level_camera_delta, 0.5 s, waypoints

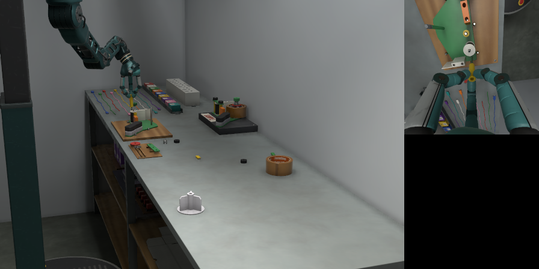R -333 582 2756, 1 100 1, -93 0 38, 9, tips 0 -11 152, 11 6 152, -12 7 152. Base. Camera 1526, 0 27 96, 100 0 0

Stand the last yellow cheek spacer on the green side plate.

R500549500500500500491t499509495i488495494m513491492
